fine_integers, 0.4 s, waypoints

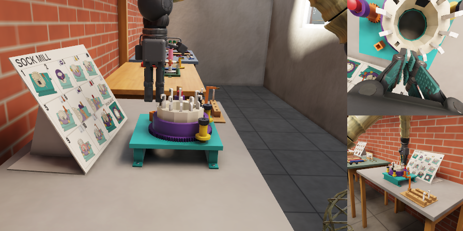R 733 -26 158, 0 0 -100, -3 100 0, 5. Base. Camera 657 751 346, 3 -95 -30, -100 -4 3
73292,-2579,15816,-397,31391,22,497,0,0,0

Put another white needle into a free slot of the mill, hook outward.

73289,-2557,15775,-632,31372,14,1990,-16,2,8
